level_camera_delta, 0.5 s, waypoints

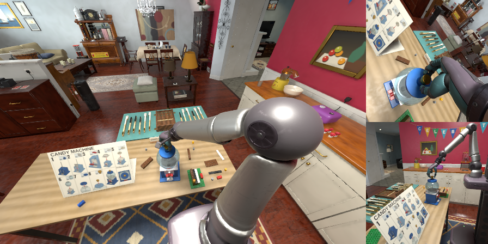R -93 570 430, 1 100 -1, -67 1 74, 31, tips 15 24 124, 24 70 125, 6 69 125, -10 40 66, -21 39 59. Base. Camera 853, 0 66 75, 100 0 0

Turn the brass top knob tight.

R500498500500396502499t500500500i500500500m499500500r500500500l500500500 B500500500
